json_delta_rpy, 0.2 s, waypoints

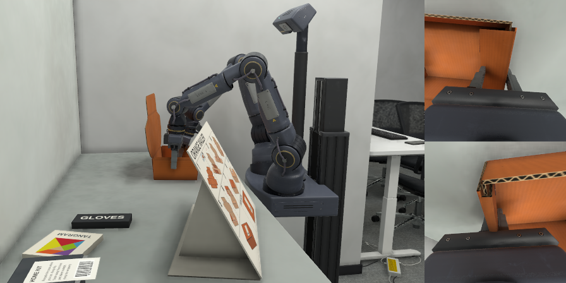R 472 -106 20, 32 -2 -95, 9 100 0, 10. L 483 125 61, 7 -5 -100, 9 100 -5, 44. Base. Camera 454 1565 422, -8 -98 -19, -100 8 1

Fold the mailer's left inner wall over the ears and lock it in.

{"right": {"position": {"x": 0.2, "y": -0.7, "z": -9.0}, "rotation": {"roll": -0.2, "pitch": -1.4, "yaw": 0.0}, "grip": 0.08}, "left": {"position": {"x": 6.1, "y": -1.2, "z": -20.9}, "rotation": {"roll": 1.7, "pitch": -9.3, "yaw": -0.1}}, "base": {"forward": -0.1, "left": 0.0, "turn_left": 0.0}}
